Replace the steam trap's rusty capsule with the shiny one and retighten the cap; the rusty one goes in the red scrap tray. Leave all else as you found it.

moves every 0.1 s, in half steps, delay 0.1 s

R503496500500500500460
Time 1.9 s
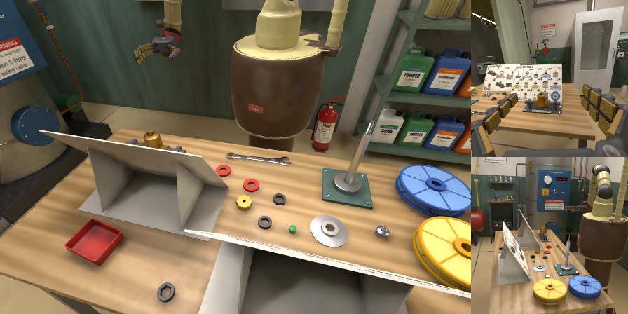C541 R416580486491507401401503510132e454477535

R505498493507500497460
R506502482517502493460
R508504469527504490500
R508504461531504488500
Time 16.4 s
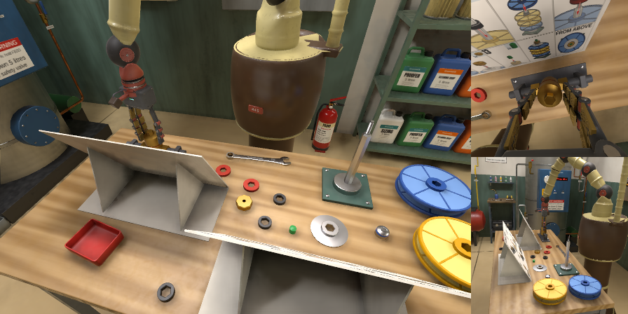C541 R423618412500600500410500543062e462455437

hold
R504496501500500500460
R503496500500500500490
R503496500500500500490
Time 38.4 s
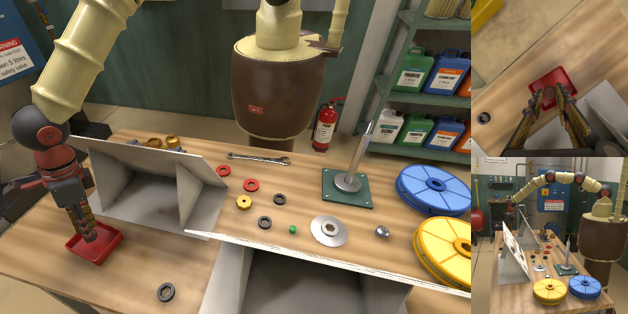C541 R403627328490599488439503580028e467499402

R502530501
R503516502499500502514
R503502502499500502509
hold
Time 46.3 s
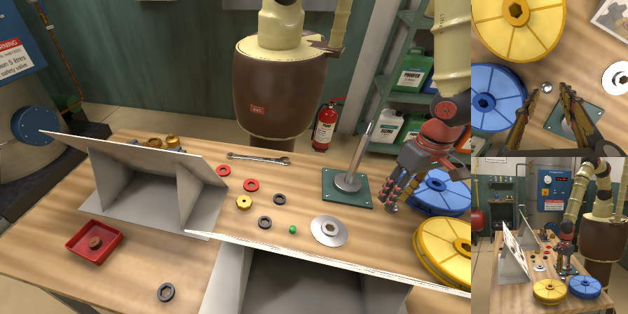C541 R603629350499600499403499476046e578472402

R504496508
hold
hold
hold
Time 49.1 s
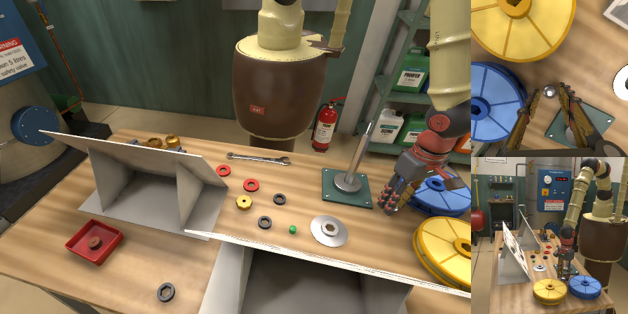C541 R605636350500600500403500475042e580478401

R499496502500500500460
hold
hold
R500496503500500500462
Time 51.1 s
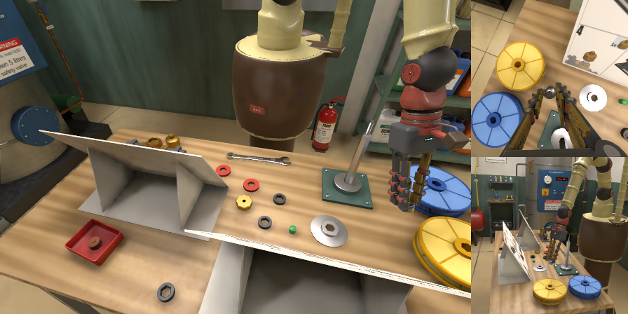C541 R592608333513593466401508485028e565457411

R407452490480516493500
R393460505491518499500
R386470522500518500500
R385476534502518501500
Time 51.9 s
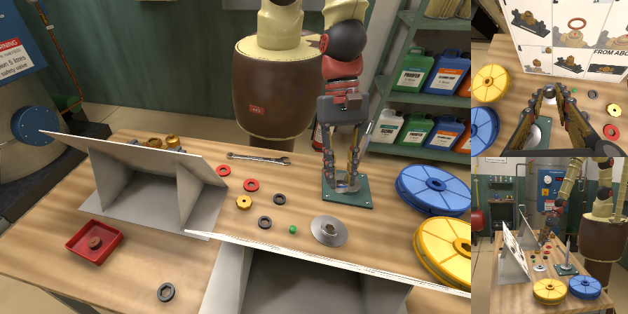C541 R551597340505588453401510509028e544444423

R393498561504522501500
R394498562504522501500
R393498564503522502500
R394498567503524502500
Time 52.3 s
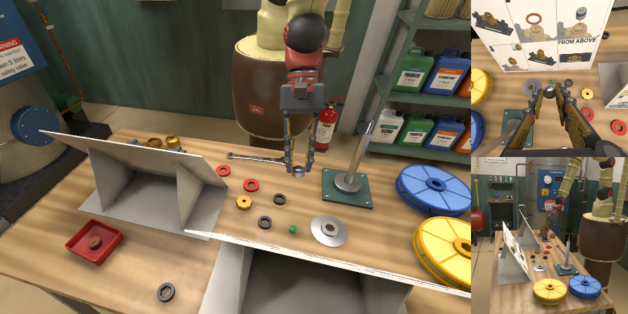C541 R530597352499589455403511523028e535441429

R395498565503526502500
R394496562503526502500
R393496561503526502500
R393496561502528501500
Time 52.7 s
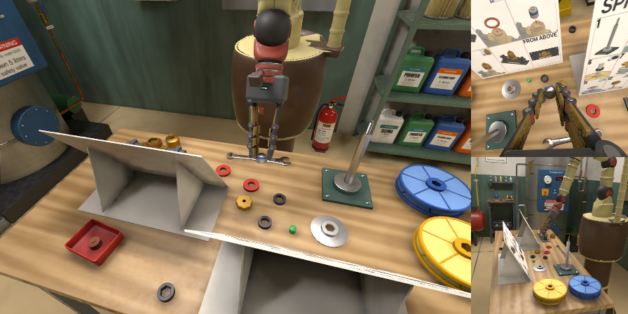C541 R509596365491590457409510540028e526438435

R393498561502528501500
R392498563502530501500
R393496561502530501500
R394496562502530501500
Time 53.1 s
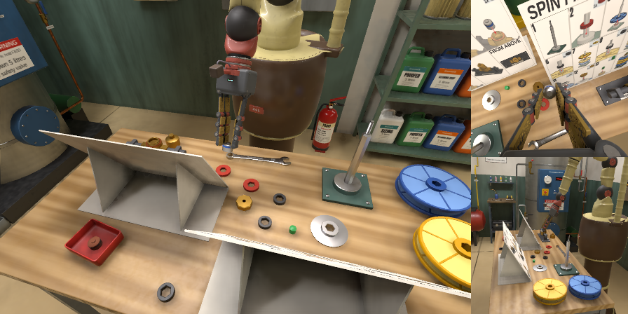C541 R488596377483590460419510557028e518437440

R394498562502530501500
R393500564502530501500
R393502564503530502500
R396504564504530501500
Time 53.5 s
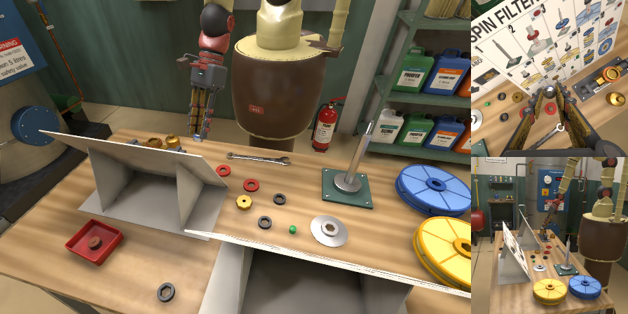C541 R467596388476590464432510572028e509437445

R417502551507524497500
R440502536509516494500
R454502526510512493500
R458502524511510491500
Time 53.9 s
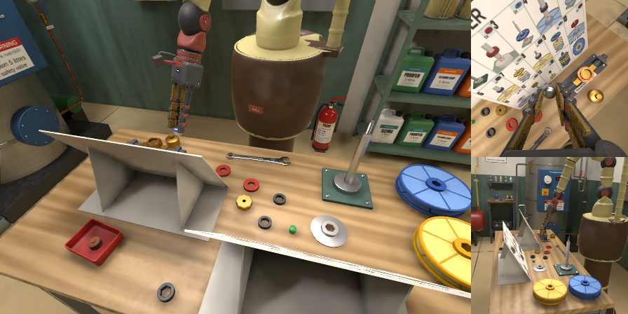C541 R452597397474592472443508582028e502438448

R459500523509510491500
R466500520507508493500
R473500518506506495500
R477500515506506495500
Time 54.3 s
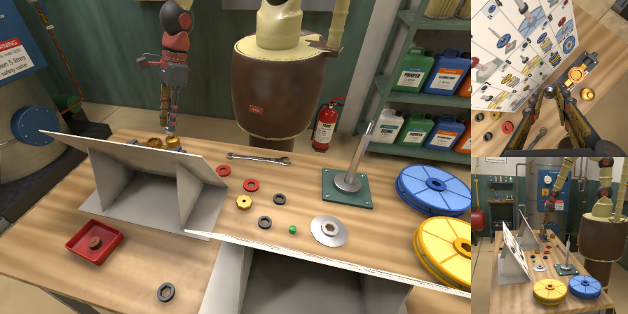C541 R445598401478595480449506586028e496439447

R478502517506506495500
R480502515506504495500
R479500512505504493500
R482500512505506493500
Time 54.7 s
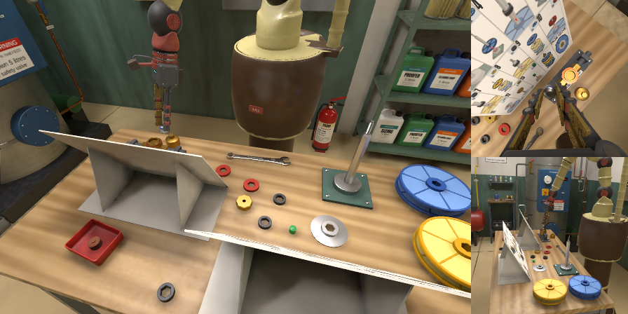C541 R440599403481597485453505588028e492440447

R475504514506506492500
R453514528512512486500
R433526536517516480500
R431536535516514477500
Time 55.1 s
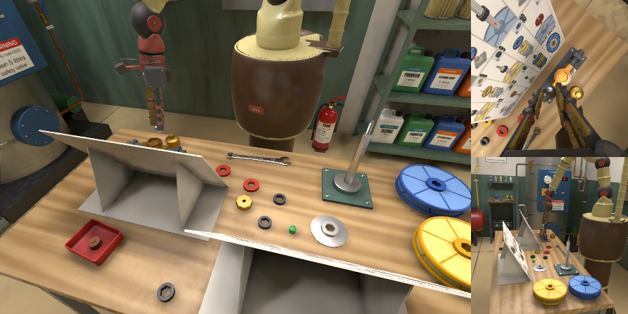C541 R432601408489599492459503591028e486442446

R446542528513512482500
R470540518
R490532510503502500500
R504518505502500501500
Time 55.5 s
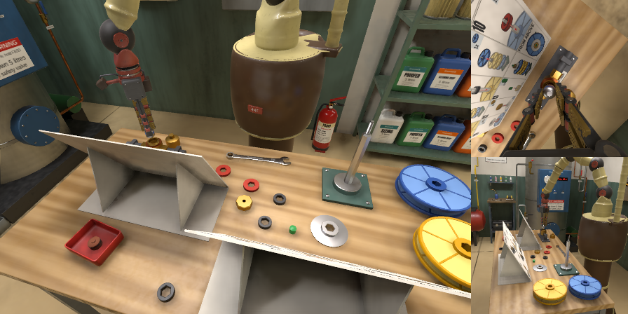C541 R422610412500600500466500594028e472452444

R504508501
hold
hold
hold
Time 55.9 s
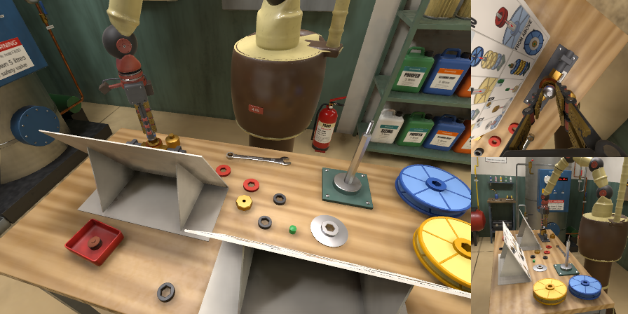C541 R422613413500600501466499594028e471455443

hold
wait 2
R504496501
R506496499
R506496499
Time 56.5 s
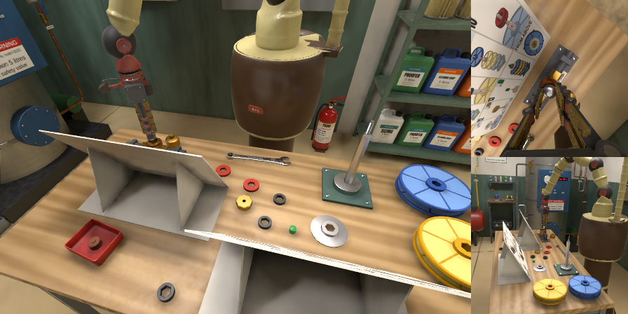C541 R422613413500600501466499594028e471455443

hold
hold
R504504501
R503512502
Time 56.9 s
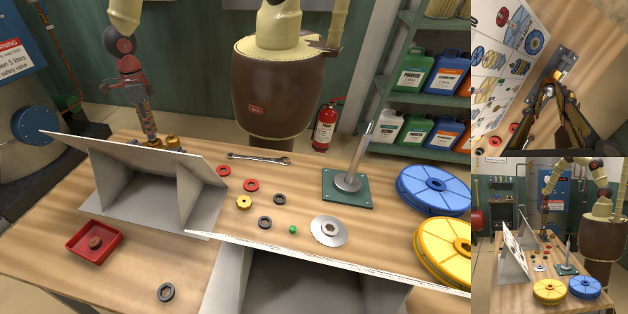C541 R422613412500600501466499594028e471455442

R502516501
R502514501
R504512501
R504510501
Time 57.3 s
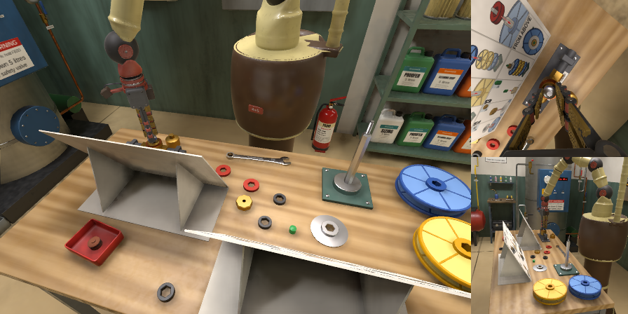C541 R422616412500600501466499594028e469457442

hold
R502498501498502499500
hold
hold
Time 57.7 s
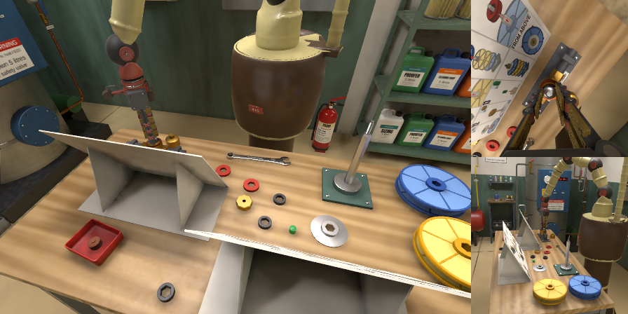C541 R423617412500600500466500594028e469458441

R503498502500500500514
R504498501500500500512
hold
hold
R502496501
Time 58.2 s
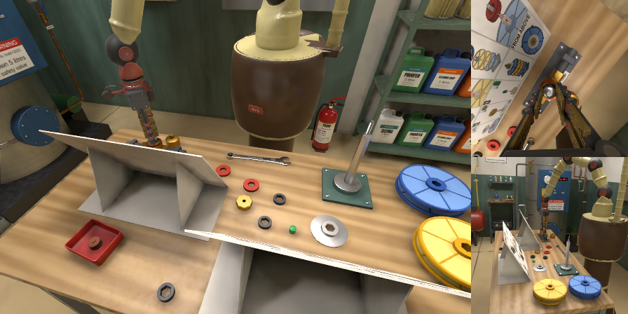C541 R423618412501600500467500594032e469458441

R502496501
hold
hold
R503474502500500503534
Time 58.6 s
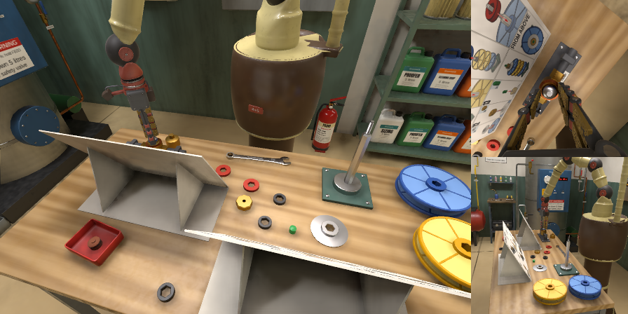C541 R423618412501600500467500594040e468458441

R507452507
R519446536500504500500
R536462570501508498500
R544490590500512500500
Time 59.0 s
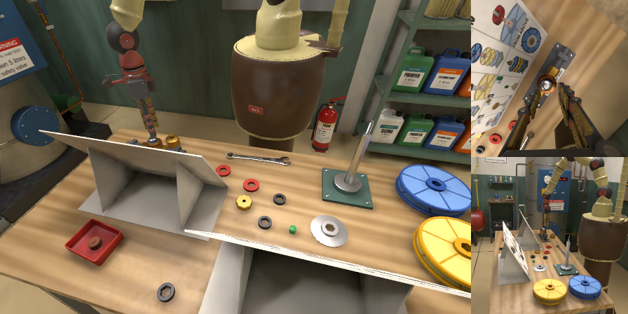C541 R425610417500600500468500595043e472452445

R544516590500514500500
R532544565501510498500
R517558534501506498500
R506556512
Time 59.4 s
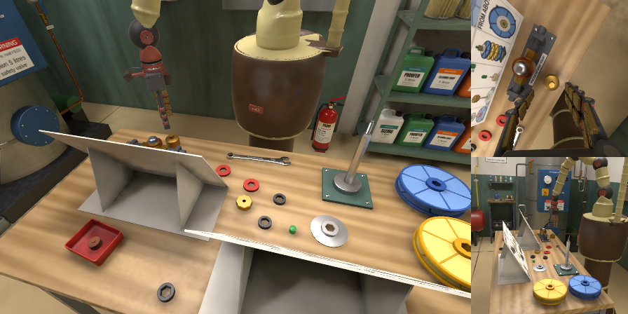C541 R432615433500600500476500597074e473450452

R505542503
R503522502
R505510503
hold
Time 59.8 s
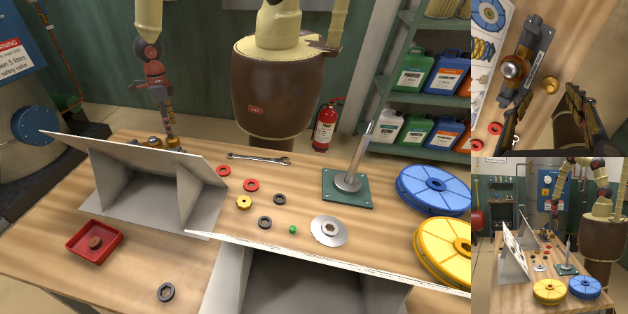C541 R432624433501600500476500597074e468457451

hold
R501498498
hold
R503500500500500500492
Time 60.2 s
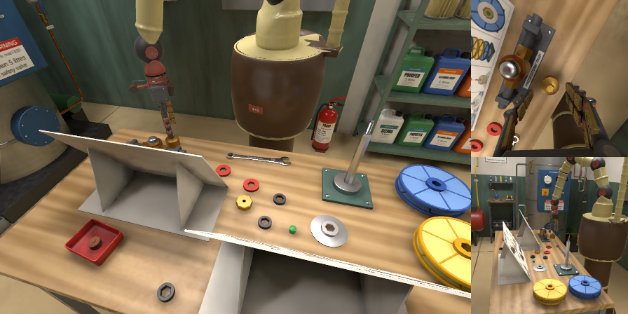C541 R433624433500600500476500597074e468457451

R503514502
R502530504
R502546504
R500548500500500503500
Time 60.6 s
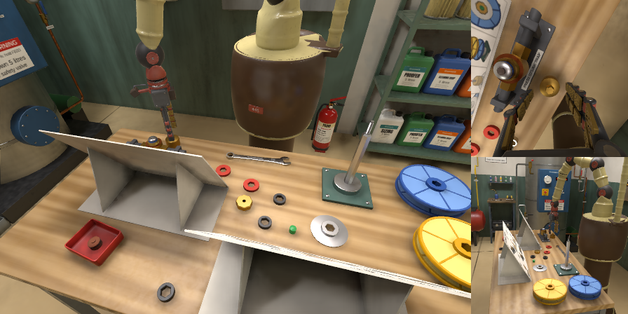C541 R432630434501600500476500597072e465462449

R502542501
R502530501
R502518501499502502500
R503510502
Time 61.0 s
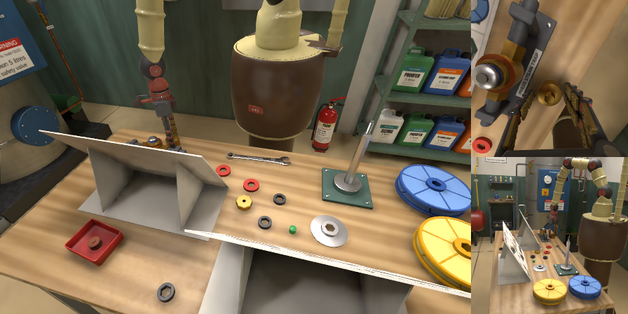C541 R432637434500600500476500597066e462468447

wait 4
R503496500500500500460
R503496500500500500460
R502498501500500500460
hold
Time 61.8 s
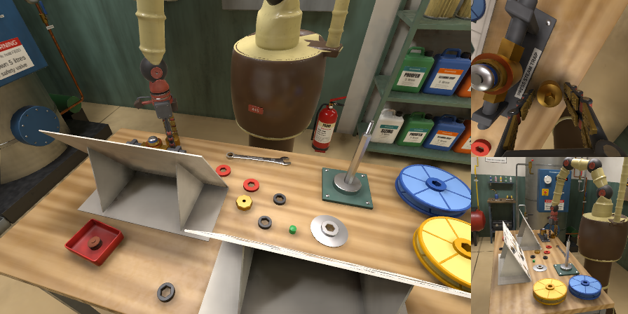C541 R432638433500600500477500597066e461469447

hold
R503496500500500500460
R503496500500500500460
R503496502499500502460
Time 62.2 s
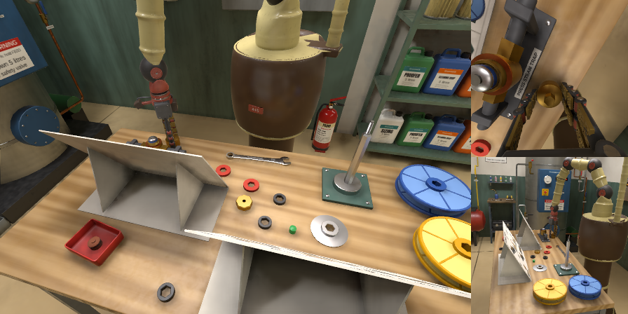C541 R432639434500600500477500597052e461469447

R502496501499500502490
R502496501500500500490
R503496500500500500490
hold
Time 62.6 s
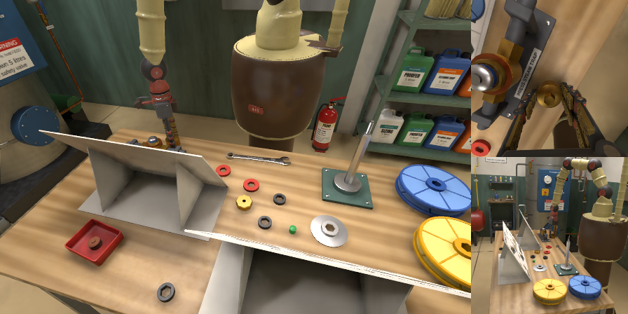C541 R432639434500600500477500597052e461469447

hold
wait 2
R502472501
R502444501
R500412500
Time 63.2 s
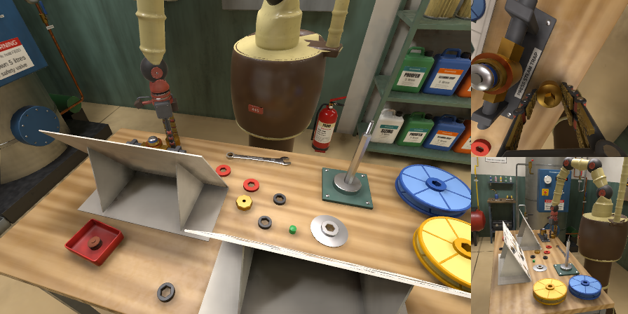C541 R432637434500600500477500597052e462468448

R503392500
R500384490501498498500
R492392477501494498500
R478428448501490498500
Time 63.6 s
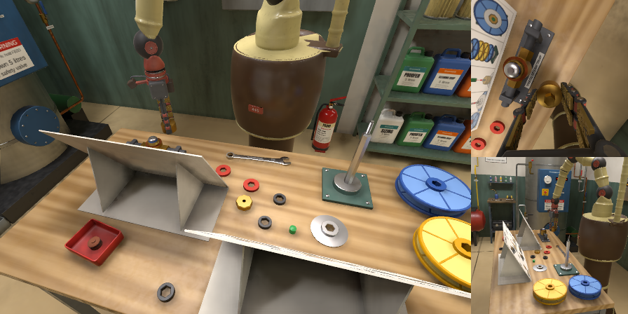C541 R432617433499600500477500597052e471452452

R465464418500488500500
R464490413501488498500
R469498426498488499500
R481508454497492500500
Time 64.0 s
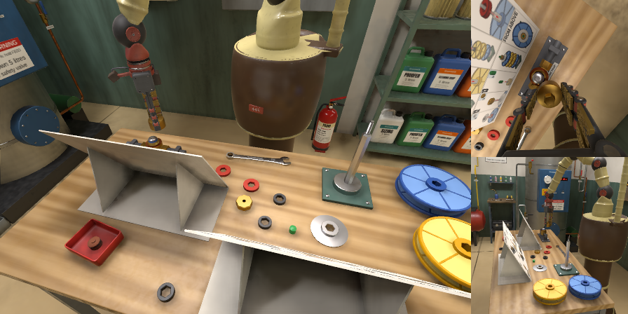C541 R426608419500600501470499595052e474450447

R493514478
R502512494
R501506498
hold
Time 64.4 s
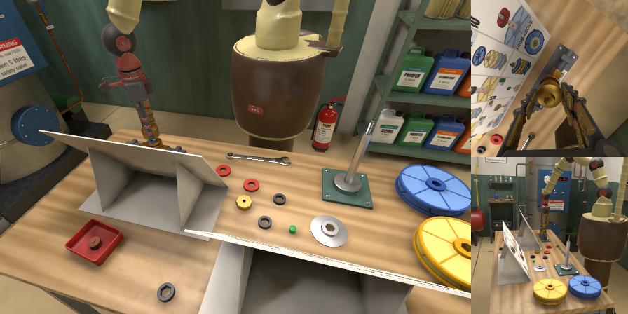C541 R423612412500600500466500594052e472454443

hold
hold
hold
R503506502
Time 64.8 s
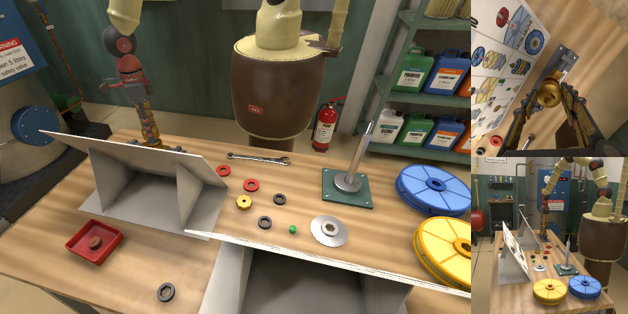C541 R423612412500600500466500594052e471455443

R503516502
R503520502
R502514501
R503510502
